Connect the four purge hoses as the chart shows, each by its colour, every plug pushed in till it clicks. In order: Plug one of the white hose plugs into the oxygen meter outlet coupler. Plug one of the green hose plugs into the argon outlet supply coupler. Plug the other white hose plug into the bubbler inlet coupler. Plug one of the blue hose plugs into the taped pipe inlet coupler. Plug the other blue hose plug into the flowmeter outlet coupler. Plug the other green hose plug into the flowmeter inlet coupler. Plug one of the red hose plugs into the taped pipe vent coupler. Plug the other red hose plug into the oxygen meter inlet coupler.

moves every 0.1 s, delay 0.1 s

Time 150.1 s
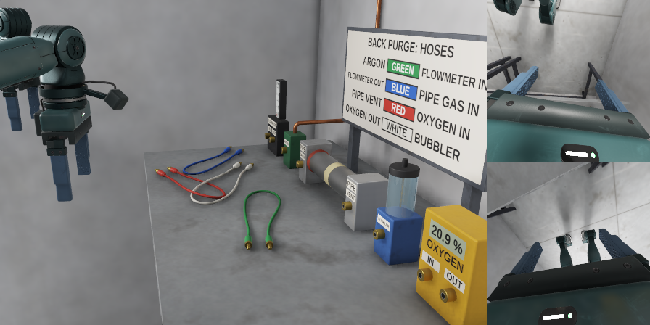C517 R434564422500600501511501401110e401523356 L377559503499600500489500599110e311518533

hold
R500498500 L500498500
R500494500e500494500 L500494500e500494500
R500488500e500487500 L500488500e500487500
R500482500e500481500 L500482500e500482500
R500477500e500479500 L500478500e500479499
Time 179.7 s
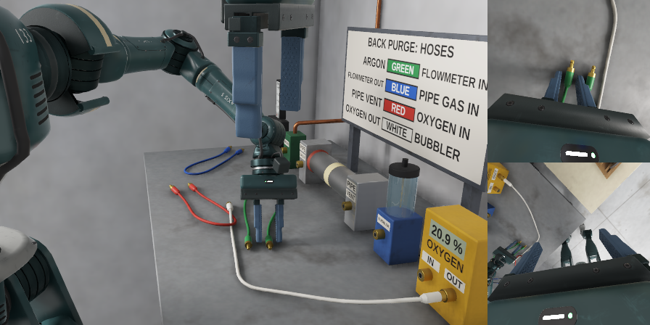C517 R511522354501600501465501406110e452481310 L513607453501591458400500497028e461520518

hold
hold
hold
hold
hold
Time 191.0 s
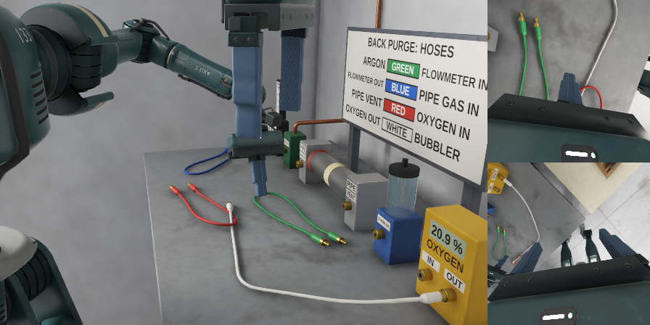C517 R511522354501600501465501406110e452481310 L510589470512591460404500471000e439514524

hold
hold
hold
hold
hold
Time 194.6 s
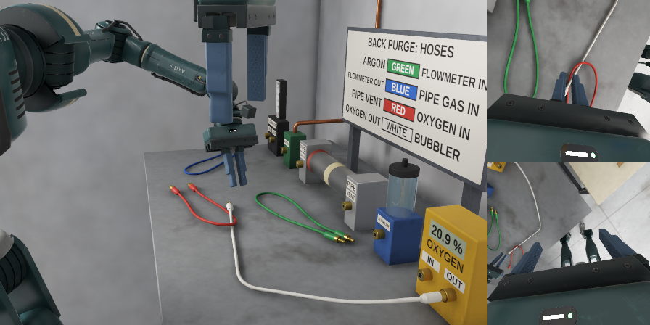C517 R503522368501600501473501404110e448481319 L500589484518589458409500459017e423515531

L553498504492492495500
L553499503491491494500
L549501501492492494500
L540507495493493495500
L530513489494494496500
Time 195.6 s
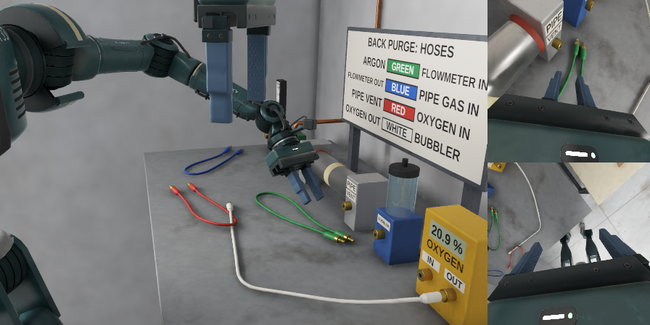C517 R503522368501600501473501404110e448481319 L539597479542572445420500439028e450522523

L501502498
hold
hold
L500500500
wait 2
L502502496
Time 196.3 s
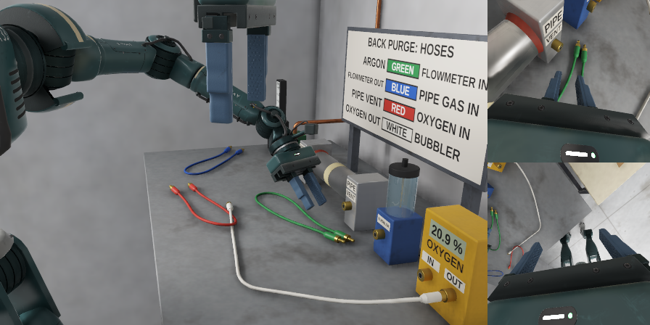C517 R503522368500600501473501404110e448481319 L540598477544571445421500438028e451523522

L504504491501501501500
L506506485503501502500
L508507482504501503500
L508509481503501503500e518500488
L507510484503501502500
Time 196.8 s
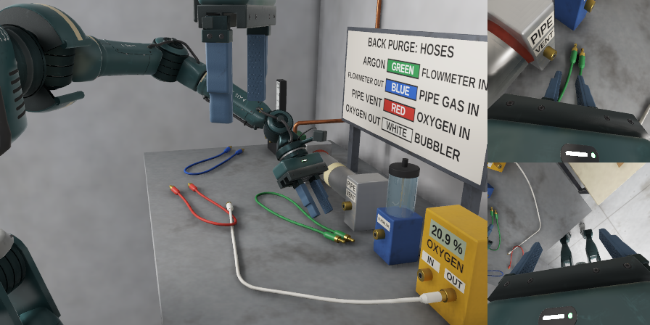C517 R503522368501600501473501404110e448481319 L543601471540574447420500440028e456524520

L505510489
L502511495501500501500
L501509498
L501506499
L500505500
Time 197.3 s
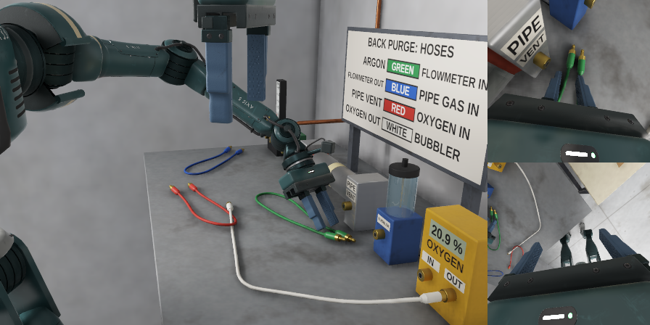C517 R503522368501600501473501404110e448480319 L545605467539576448420500440028e462525515

hold
L500505500501500500472
hold
hold
hold
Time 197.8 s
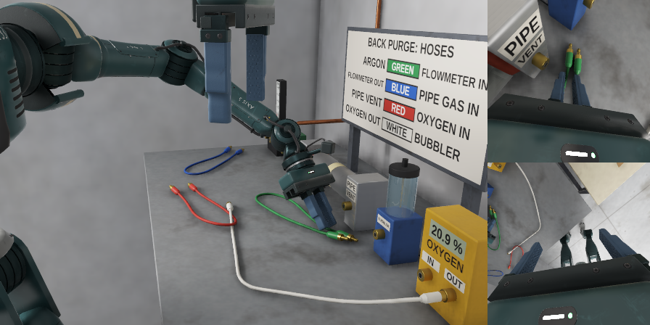C517 R503522368501600501473501404110e448480319 L545605466538576448420500440011e462525515

hold
hold
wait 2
L493505505
L484506508
L475506511
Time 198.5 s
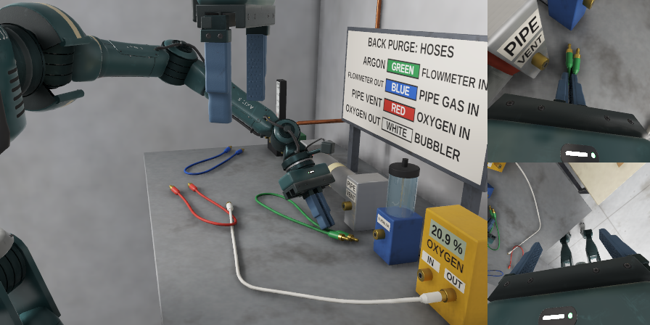C517 R503522368501600501473501404110e448480319 L544605466539576448420500440005e461525516

L469506513
L471507512
L477507509501501501524
L485507506
hold
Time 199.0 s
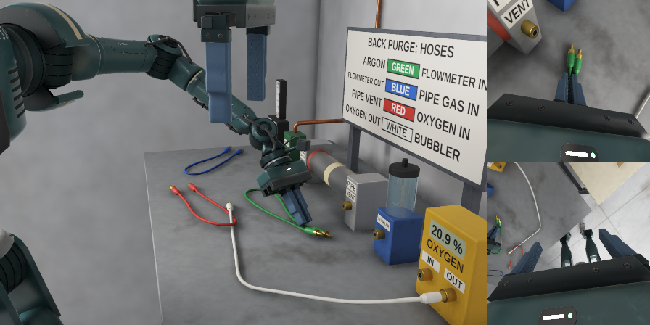C517 R503522368501600501473501404110e448480319 L533605471540575448420501440010e451522522

hold
L496506500
L496500500
L497493500501501502500
L499486499503500503500
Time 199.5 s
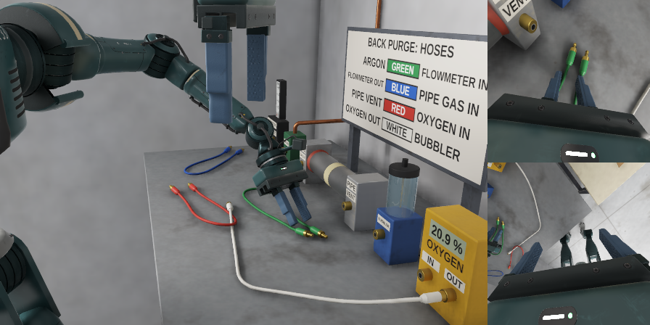C517 R503522368501600501473501404110e448480319 L531605472539576448420500440028e450522523

L501482498506500504500
L501487496510501507500
L502493496512500509500
L503497497512500509500
L503498498509500507500
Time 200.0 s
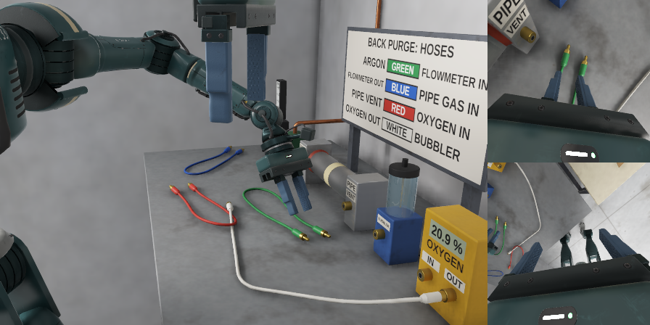C517 R503522368501600501473501404110e448480319 L531598471531586459420500441029e452520522

L501500499505500503500
L500501499
hold
hold
hold
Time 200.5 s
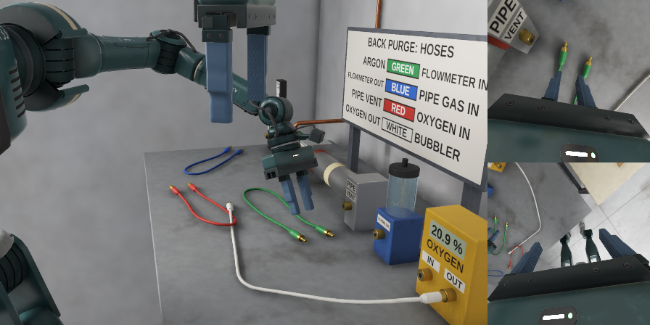C517 R503522368501600501473501404110e448480319 L532598470526591466420501441029e455520520

hold
hold
hold
hold
hold
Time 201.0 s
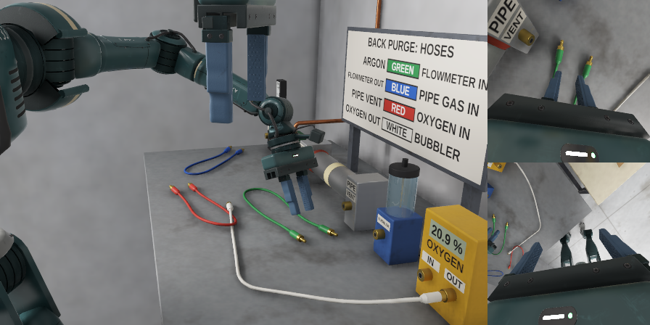C517 R503522368501600501473501404110e448480319 L532598470526591466420501441029e455520520

hold
hold
hold
hold
hold
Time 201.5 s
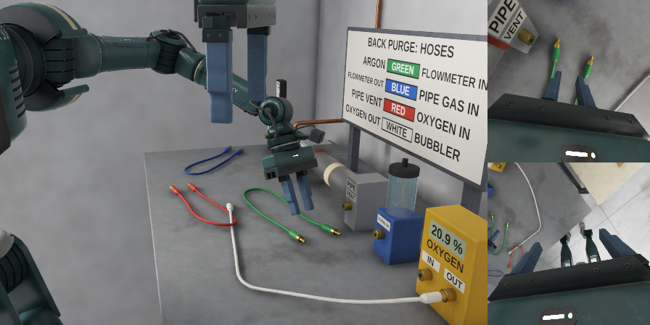C517 R503522368500600501473501404110e448480319 L532598470526591466420501441029e455520520

hold
hold
hold
hold
hold
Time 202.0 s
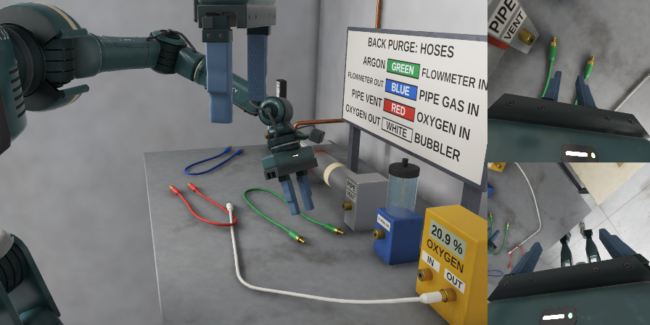C517 R503522368500600501473501404110e448480319 L532598470526591466420501441029e455520520

hold
hold
hold
hold
hold
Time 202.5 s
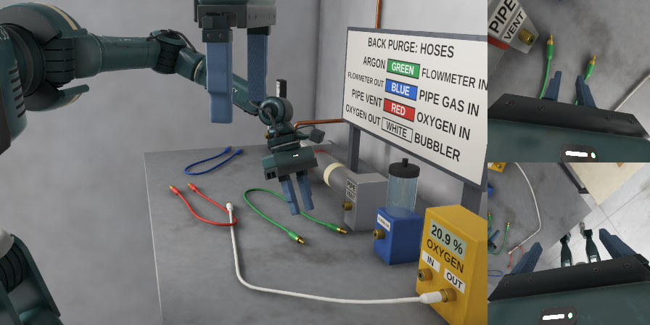C517 R503522368501600501473501404110e448480319 L532598470526591466420501441029e455520520

hold
hold
hold
hold
hold
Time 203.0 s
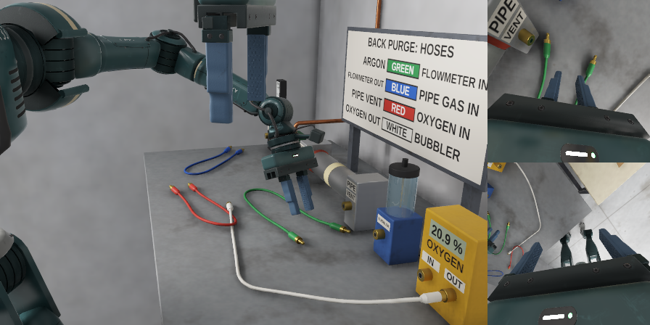C517 R503522368501600501473501404110e448480319 L532598470526591466420501441029e455520520

hold
hold
hold
hold
hold
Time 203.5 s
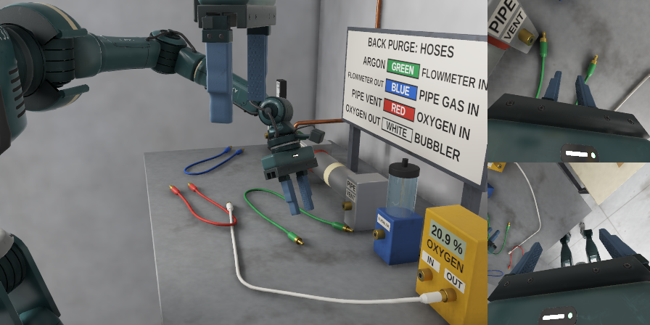C517 R503522368501600501473501404110e448480319 L532598470526591466420501441029e455520520

hold
hold
hold
hold
hold
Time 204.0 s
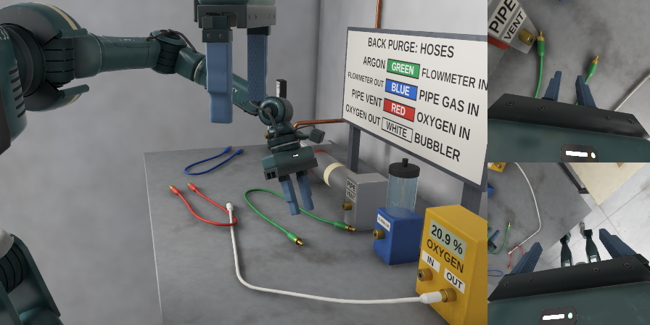C517 R503522368501600501473501404110e448480319 L532598470526591466420501441029e455520520

L498502496500501501500
L495503490500503501500
L492505483500506500500
L490507478500508500500e507499496
L489509477500508500500e509500494
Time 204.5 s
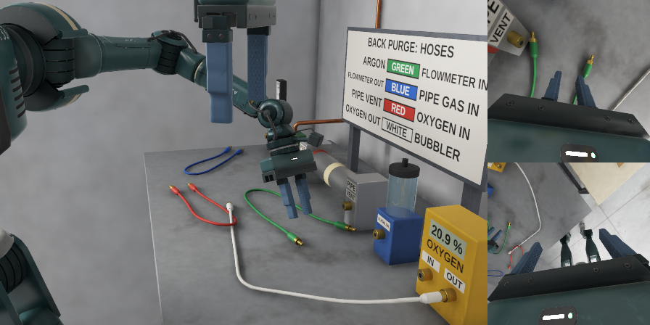C517 R503522368500600501473501404110e448480319 L530600466524591465417500444029e456520520

L491509480500507500500e509500494
L494511487500505501500e508502494
L498511494
L500510498
L501507499
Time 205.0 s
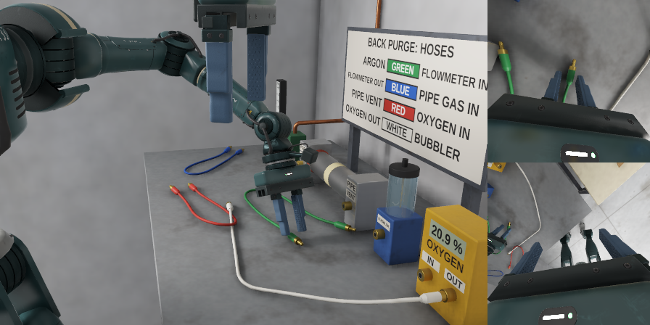C517 R503522368501600501473501404110e448480319 L526605458519591463412500453029e460520517

L500504499
hold
L500500500
L500500500500500500471
hold
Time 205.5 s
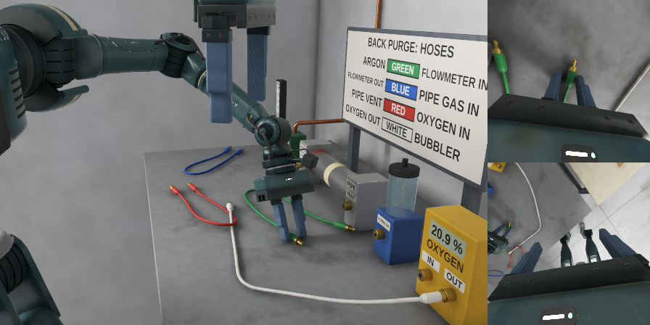C517 R503522368501600501473501404110e448480319 L526607457519591463412500453029e461521516

hold
hold
hold
hold
hold
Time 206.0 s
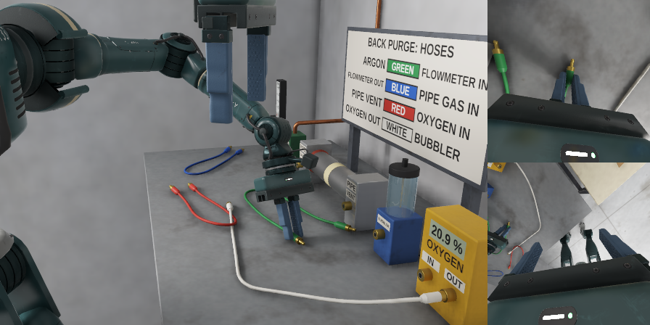C517 R503522368500600501473501404110e448480319 L526607457519591463412500453013e461521516

hold
L500495500
L500490500
L499481501
L497475504499498500500
L491473512499495500500
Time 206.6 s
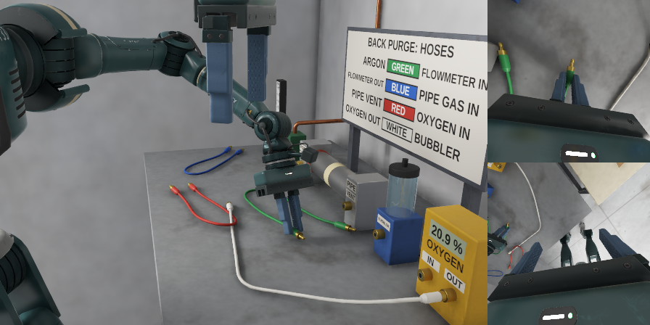C517 R503522368500600501473501404110e448480319 L526602458519591463412500453013e459520517

L484476522500492500500
L478479532500488500500
L474482539500485501500
L472485542500484501500
L475486544500484500500e448503514
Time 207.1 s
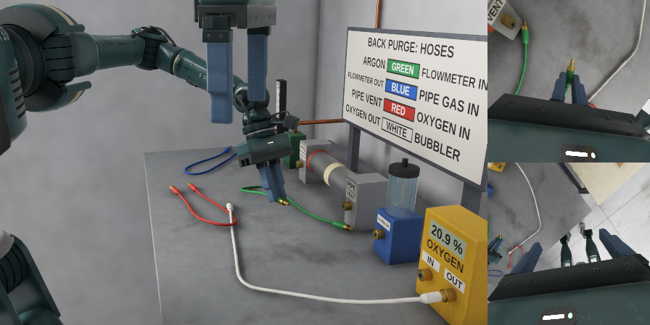C517 R503522368500600501473501404110e448480319 L517590471526591467422500438013e441518527

L480490548500483500500e451505510
L485495551500483501500e458505506
L490498553500484501500e467502503
L492500555501484500500e472502501
L493500556501483500500e475503500
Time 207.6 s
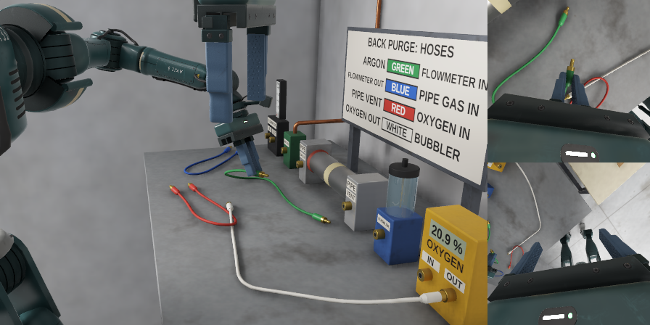C517 R503522368500600501473501404110e448480319 L507585497535591476444499417013e417520531

L493500555500483500500e481504499
L493500555500483500500
L493501556500483500500
L495500556501483500500
L498500555501484500500e500503500
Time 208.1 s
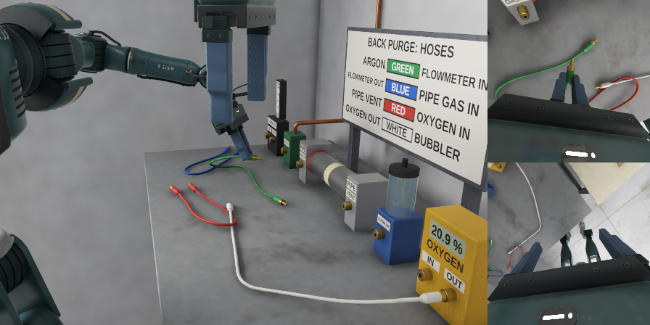C517 R503522368501600501473501404110e448480319 L503585527540591488473499404013e406521531

L502500556500483500500e508503501
L507500556500483500500e515502501
L510501554501484500500e521500501
L512502551501484500500e527499501
L513507541501486500500
